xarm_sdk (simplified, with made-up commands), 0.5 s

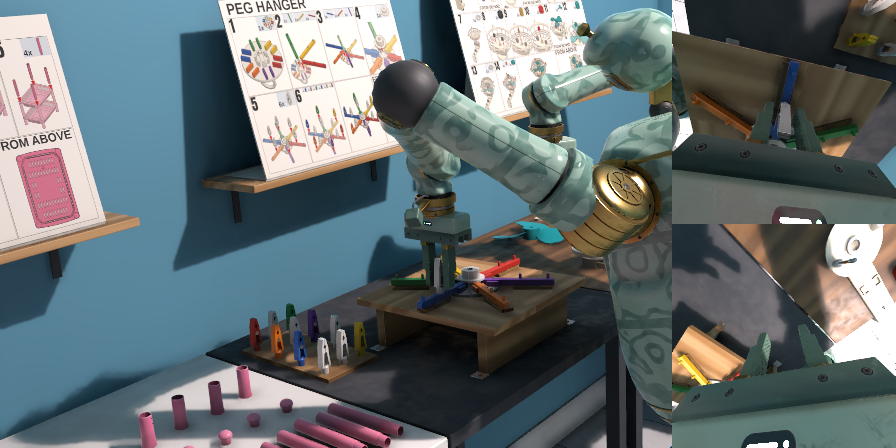R 469 -213 189, 1 -1 -100, -54 -84 0, 40. L 450 182 133, 0 0 -100, 100 -2 0, 28. Base. Camera -442 1325 610, 68 -69 -24, -72 -69 -9
right.set_servo_cartesian([468.7, -213.0, 189.2, 179.9, -0.7, -32.6])
right.set_gripper_position(310)
left.set_servo_cartesian([450.0, 182.0, 133.4, 180.0, -0.1, 88.7])
left.set_gripper_position(218)
base.move(0.0, 0.0, 0.0)

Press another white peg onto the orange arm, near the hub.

right.set_servo_cartesian([468.6, -212.8, 189.3, 179.9, -0.7, -32.6])
left.set_servo_cartesian([449.7, 188.6, 147.9, 180.0, 0.1, 88.6])
